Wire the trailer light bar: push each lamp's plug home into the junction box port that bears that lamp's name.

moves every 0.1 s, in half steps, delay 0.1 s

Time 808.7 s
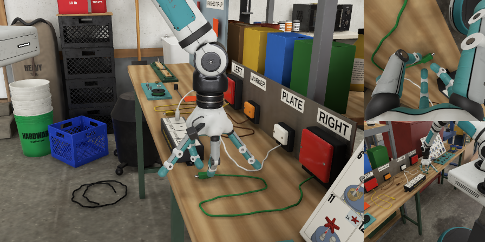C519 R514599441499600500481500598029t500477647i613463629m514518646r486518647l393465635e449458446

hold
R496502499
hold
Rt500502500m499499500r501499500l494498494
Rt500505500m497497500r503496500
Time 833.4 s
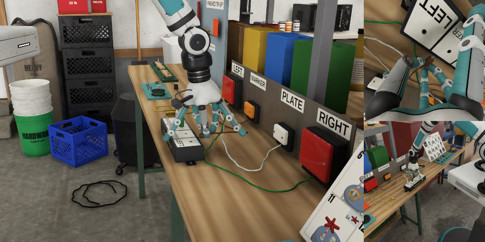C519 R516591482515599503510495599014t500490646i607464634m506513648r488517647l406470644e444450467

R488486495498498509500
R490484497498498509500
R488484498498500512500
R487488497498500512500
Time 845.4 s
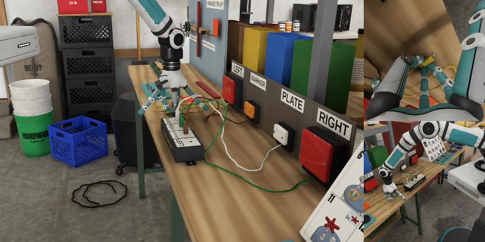C519 R491600556500600500480500598010t500487647i612463630m508511647r493511647l387463629e433468506

Rt500516490i494502505m492488492r507489492l507502506
Ri494502505l506502505
Rt500515491i494502505l506502505
Ri494502505l506502505
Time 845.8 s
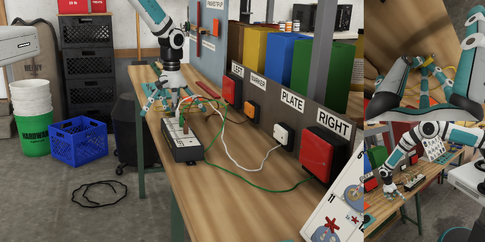C519 R491600556500600500480500598009t500488646i605466636m507510647r493510646l395466636e433468506

Ri494502504l506502504
Ri494502504
R497482497i494502504
R497448497i494502504l505502503
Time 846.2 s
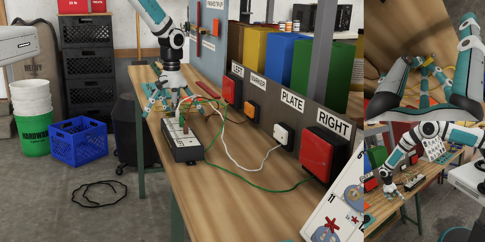C519 R491599556500600500480500598009t500488646i598468641m507510647r493510646l401468640e433467506

R498416499t500511494m495491495r504492495l506502504
R497400497i498501501
R500398487
R507402470500504500500l501500500
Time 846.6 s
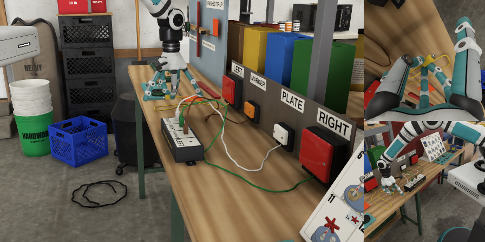C519 R491579555500600500480500598009t500487647i594470644m508510647r493510646l407470644e429454502

R518422444500506497500t500513493i499500500m494490494r505491495l499500499
R529450415500508497500t500511494i498501501m495491494r504492495l500500499
R534474396500510497500i498501501l502501501
R536490387501512496500i497501501l503501501
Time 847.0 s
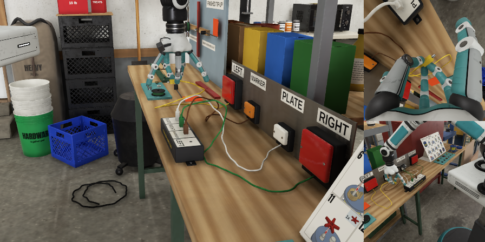C519 R497567538502600501486500599009t500487647i592470644m508510647r493510646l407470644e428443492

R535498386501512496500m495491495l504501502
R535498386500512497500
R535498389500512497500
R535496389501512496500
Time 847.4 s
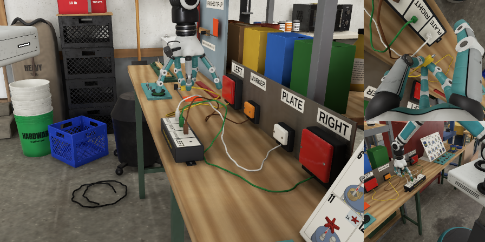C519 R506567513505600501495499600009t500487647i590471645m508510647r493510646l411471645e432439480

R536498387501510496500
R536498387501510496500
R535500389501512496500
R534504390501512496500i499500500m494491494r505492495
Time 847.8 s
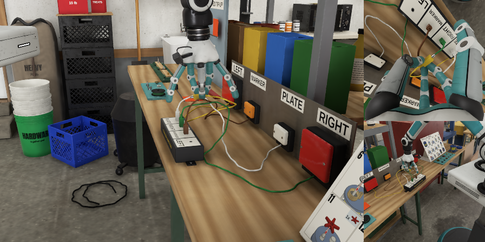C519 R515567489508600502503497600009t500487647i590471645m508510647r493510646l411471645e435438468

R529518402500510497500
R523540423500508497500
R517556449500506497500t500512493m493491494
R507562472
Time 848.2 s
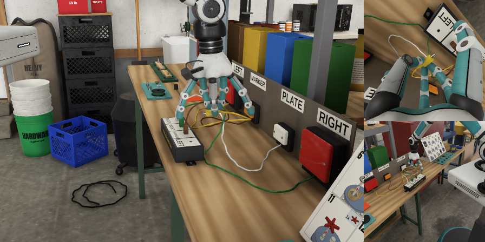C519 R521576472509600502510497599009t500487647i588471645m508510647r493510646l411471645e441444461

R502562488t500511494
R498558496
R497542497
R497518497m494491495
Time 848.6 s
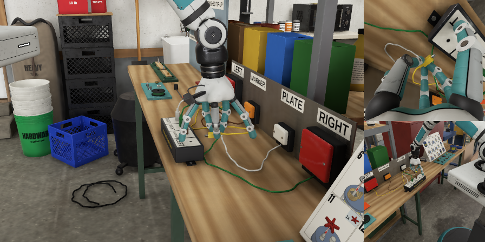C519 R522588471509600502510497599009t500487647i589471645m507510647r493510646l411471645e446452461

hold
Rt500513492m493490493r506491494
Rt500514491m492489492r507490493
Rt500516490m491488491r507489492
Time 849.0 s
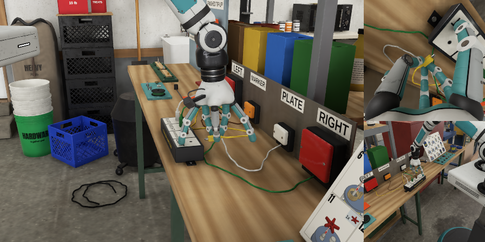C519 R522589470509600502510497599009t500488646i589471644m507510647r493511646l411471645e446452461

Rt500515491i508498496r498503500l494498497
Ri509497495l492498496
Rm492488491r497503500l492498496
Rt500513492i508497495m493486491r497503500l494498496
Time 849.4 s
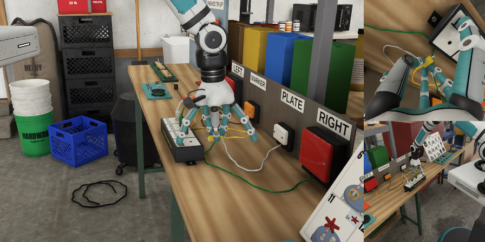C519 R522589470509600502510497599011t500490645i597469641m506513647r491514647l405469642e446452461

Ri508497495m496488494r497503500l495498497
Rt500511493i507498495l496498497
Ri505498496r499502500l495499497
Rt500509494i504499496m493487492l497499497
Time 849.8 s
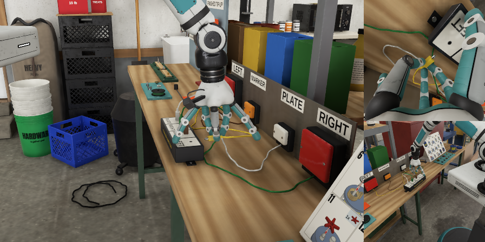C519 R522589470510600502510497599014t500491644i605466635m508514648r488517647l399467639e446452461

hold
hold
R495506493501500496500
R492514491501500493500
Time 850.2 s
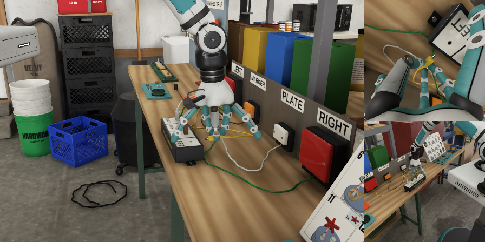C519 R522589470511599502510497599014t500492644i607466633m508514648r488517646l397467637e446452460

R491514492
R491510495i503499498l493498495
R490506497i502499498
R490500497500500500500i502498498l494498495
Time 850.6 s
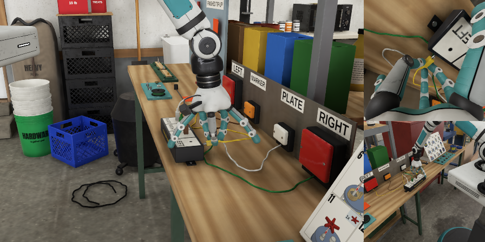C519 R520592469512599502510496599014t500492644i610465630m508514648r488517646l393465633e446452460

R491492498500500503500i501499499l496499496
R491486498501500506500i501500499l497499497
R490484497499500507500m494486492
R487484497498500509500
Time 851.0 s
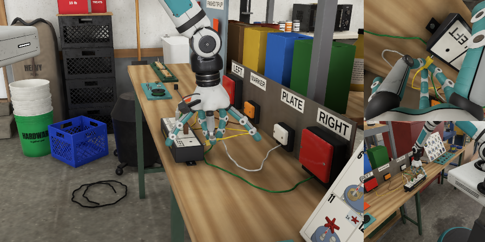C519 R519590469509600502510497599014t500492644i610465631m506515648r488518647l389464630e446451460

R485486496498500509500
R485488496498500509500
R485490496498500509500
R485492496499500507500r502497499
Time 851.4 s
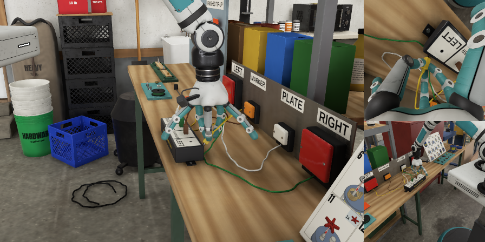C519 R516588468502600500510500599015t500492644i609465631m506515648r487519647l388464629e445450460

R490490497501500506500r503496498
R496486499r503495498
R498478499m496488494r503496498
R496474499
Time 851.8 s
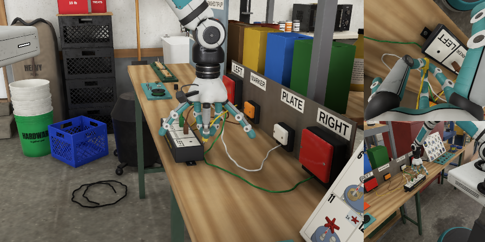C519 R515585468500600500510500599013t500492644i609465631m506515648r488516646l388464629e444449460

R489480501r503498499
R479492503
R472498505
R472498505
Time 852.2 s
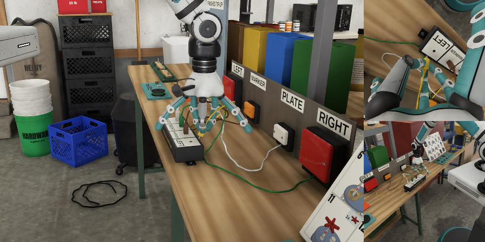C519 R511583469500600500510500600013t500492644i609465631m506515648r488516647l388464629e442445460

R475500505
R482502503
R490500500
hold
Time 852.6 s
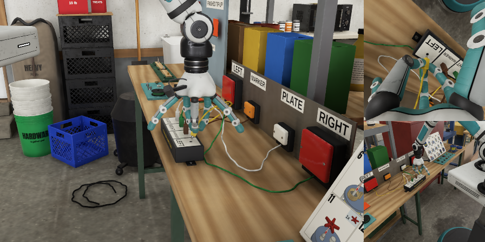C519 R508584470500600500510500599013t500492643i609465631m506515648r488516647l388464629e441444461

hold
R498502499r500501499
R498506499m496491495r500502499
R500506500r500503499
R500506500r502502499
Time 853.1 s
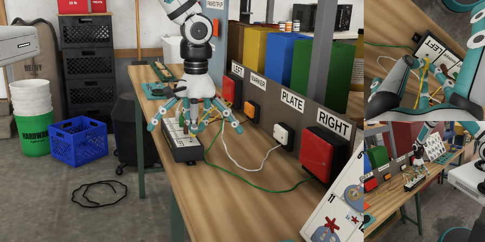C519 R508585470500600500510500599015t500493643i609465631m507516648r487518646l388464629e441445461

R497506500m496489495r503500500
R496506499t500506496r503497500
R493502496
R489500494
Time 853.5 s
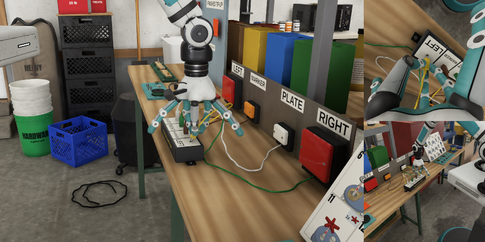C519 R508586470500600500510500599015t500494643i609465631m507516649r488520647l388464629e442445461

R488498493498500499500
R488498493
R489498491
R491500492r499499499
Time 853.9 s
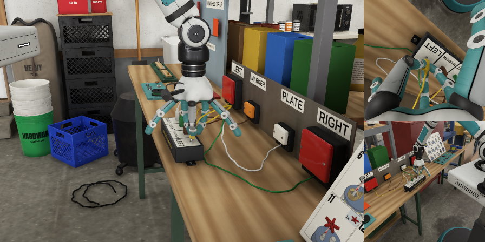C519 R506586469501600500510500599014t500494642i609465631m506517649r489518647l388464629e441444461

R494500495r498498499
hold
Rm498490496
Rr501500500
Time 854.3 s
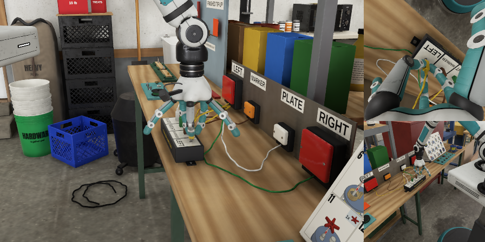C519 R505586469500600500510500599013t500494642i609465631m506517649r487516646l388464629e441444461

Rt500492505i504498498m501493498l499499500
Rr503497501
Rr505494501
Rt500499500m500495498r503496500
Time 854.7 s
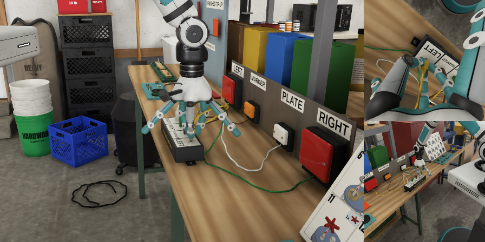C519 R505586468500600500510500599015t500487647i614463628m507513648r489514647l387463629e441444460

Rt500505497i498501502m498493496r501499497l501501501
Rt500509495i495502505m496492495r502497495l505502504
R497498497i493502506l507503506
Ri494502505m496492496r502498498
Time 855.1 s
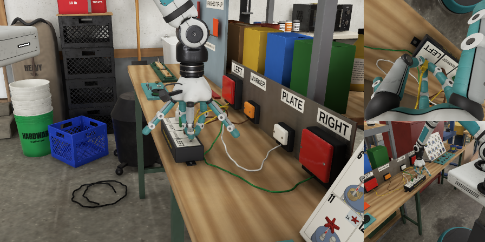C519 R505586468500600500510500599012t500488646i609464632m507512647r490513645l392465633e441444460

Ri494502505l506502505
Ri494502505r502498499l506502505
Ri494502505l506502504
Ri495502504l506502504
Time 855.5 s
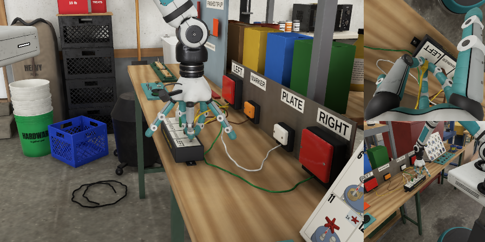C519 R505586468500600500510500599012t500488646i602467638m507512647r490513645l398467638e441444460

R498500499l506502504
Rl507502504
hold
R497498497
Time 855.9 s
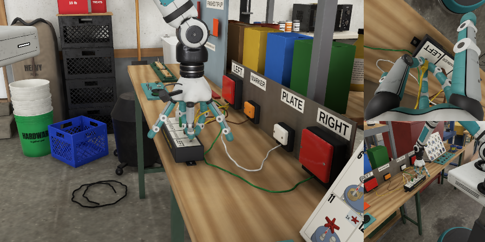C519 R505586469500600500510500599012t500488646i599468640m507512647r490513645l406469643e441444461

Rl503501502
R497500497503500497500t500509495i501500499m495490494r504496497
R491502498508500481500t500515491i502499498m491485491r507491494l501500500
R487504497511500468500t500521485i502499499m487480485r511486489l499500499
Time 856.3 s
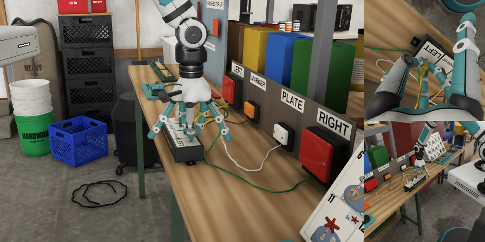C519 R505586469506600503510497599011t500489645i598468641m507512647r490513645l409470645e440442460

R489506494508500475500t500524483i502499498m486478483r512484488l500500499
R495510496t500526480m485476480r513483486l501500500
R498512499498502496500t500526479i499500500m484475479r513483485l502501501
R498512499497502495500i496501503
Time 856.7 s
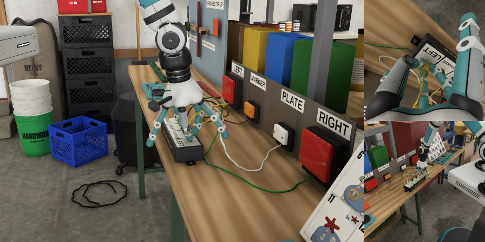C519 R504587468518598505510493599009t500491644i599468640m506512647r491511644l409470644e438440459

R500516497501500498500i494502504r513483486l502501501
R501518496507498504500t500525480i496501502m485475480
R503520497504500508500i501500499
R503520500495500509500t500524481i500500499
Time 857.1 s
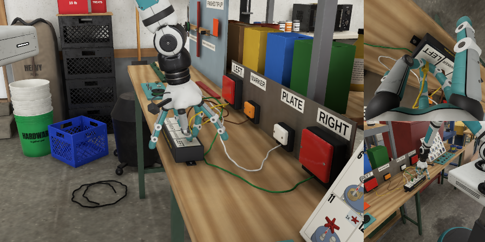C519 R504588468517598508510490599008t500492643i595469643m505514646r490510643l411471645e439441458

R502520501495500503500i498501501
R500518497498500496500
Rt500523482i496502502
R497510497500500497500
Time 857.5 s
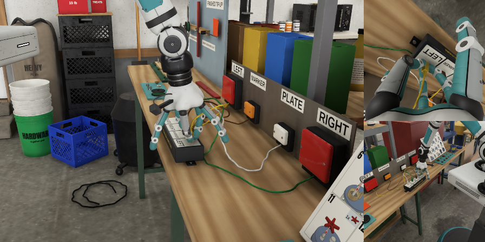C519 R504589468517598506509492599008t500493643i593470644m504515646r488509643l411471645e440442459

hold
Ri498500501
Rt500522483m486474480r515485486
R498504499t500511491i505498497m492483488r509493493l494498497
R498500499t500488501i513496492m506502497r498509500l487495492
R498500499t500474504i518494489m515516500r490520503l482494489
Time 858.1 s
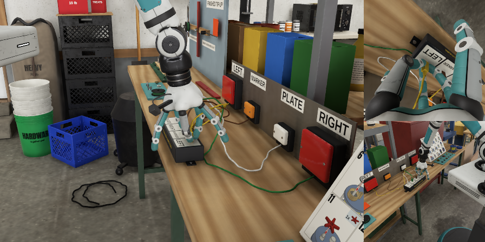C519 R504589468517598506509492599010t500492643i592470644m504515646r488509644l408470644e439442459

R498496499t500472504i515495489m517518501r488522503l486495491
R496472499t500478503i512496490m516515502r490517503l490497492
R496450499t500485502i504499496m508506501r496507501l493498494
R498434499t500495500m503501500
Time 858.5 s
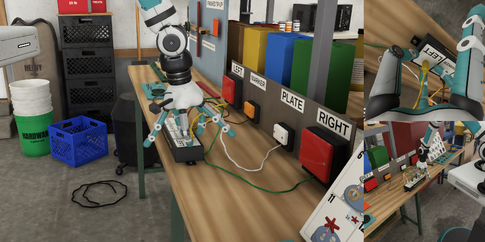C519 R504586468517598506509492599059t500463646i608465634m522531647r477531646l392465633e436438459

R496426499t500501500i504499496m500499500
R494412498500500503500t500502500i504499497
R487404497499500504500
R458418491495500512500
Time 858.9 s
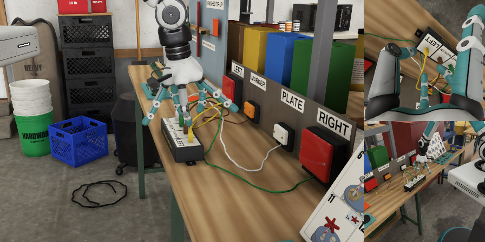C519 R504568468517598506509493599061t500462647i609465633m523531647r477531647l387463629e426427457

R433442486495500519500i503499497
R429462485493500521500
R436478486493500521500
R461490491
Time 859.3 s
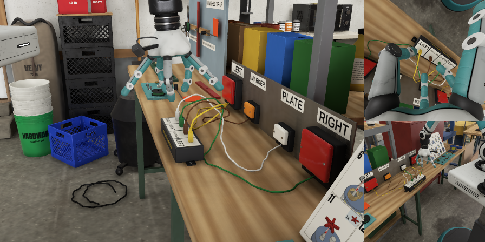C519 R490557466504600501510499599061t500462647i612464630m523531647r477531647l387463629e416421457

R487496497499500504500
hold
hold
hold
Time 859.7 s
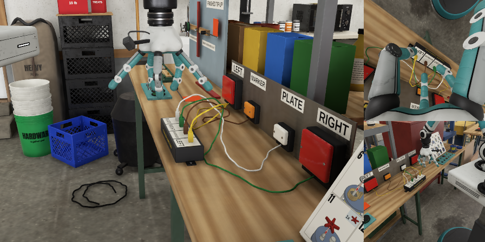C519 R487556465500600500510500599061t500462647i613464629m523531647r477531647l387463629e416420457

hold
hold
hold
hold
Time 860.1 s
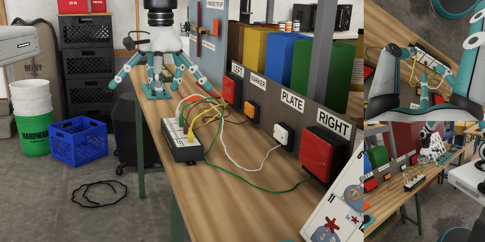C519 R487556465500600500510500599061t500462647i613464629m523531647r477531647l387463629e416420457

hold
R497498497
hold
hold
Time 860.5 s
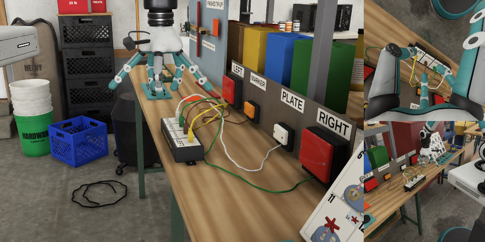C519 R487556465500600500510500599061t500462647i613464629m523531647r477531647l387463629e416420457

done
